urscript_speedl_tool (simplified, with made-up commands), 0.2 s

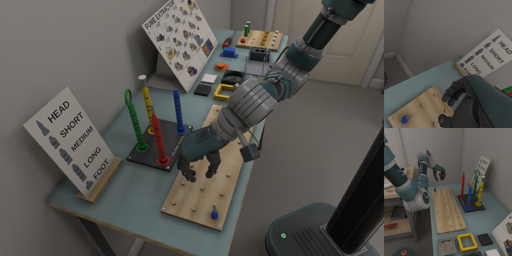R -15 532 393, 0 100 1, -100 0 -3, 22, tips 15 29 125, 23 66 125, 6 66 125, -10 40 66, -22 39 59. Base. Camera 1487, -5 69 72, 100 7 0

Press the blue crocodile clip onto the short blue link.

speedl(in_tool([0.124, -0.088, 0.119, 0.00, -0.01, 0.05]), a=5)
rq_move(196)
set_thumb([0.000, 0.000, 0.000])
set_index([0.000, 0.000, 0.000])
set_middle([0.000, 0.000, 0.000])
set_ring([0.000, 0.000, 0.000])
set_little([0.000, 0.000, 0.000])
set_base([0.000, 0.000, 0.00])
